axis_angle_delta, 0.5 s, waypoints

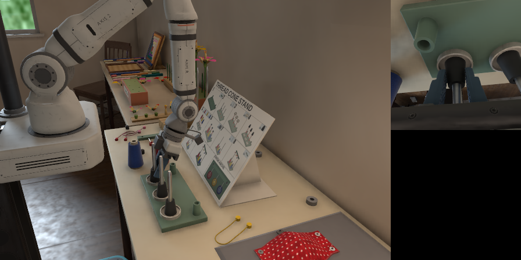R 323 -68 52, -43 -1 -90, 0 -100 1, 27. Base. Camera 156 -894 576, 31 86 -41, 94 -34 1

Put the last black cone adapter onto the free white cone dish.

position: 0.0 0.0 0.1; gripper: 3.9
base: 0.0 0.0 0.0
